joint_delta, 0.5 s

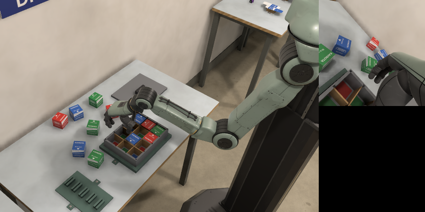R joints 51 15 98 -13 -79 10, 425 -473 98, -11 -3 -99, 43 -90 -2, 68, tips 20 12 149, 31 99 150, 9 99 150, -13 48 78. Torso joints 699. Base. Camera 987 362 1189, -50 -53 -69, -78 62 9

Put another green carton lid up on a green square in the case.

R578649255703615267499t500500500i500500500m500500500r500500501
